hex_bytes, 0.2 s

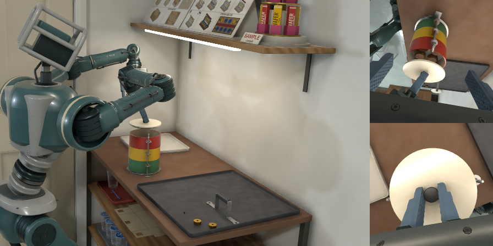R -141 498 1917, 37 92 9, 26 -1 -97, 21. L -196 427 2075, 16 87 -46, 94 1 34, 110. Base. Camera 725, 1 26 97, 100 -5 0

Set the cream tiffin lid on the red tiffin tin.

78B7DF8F0800800800DD7800800800800800800000800800800
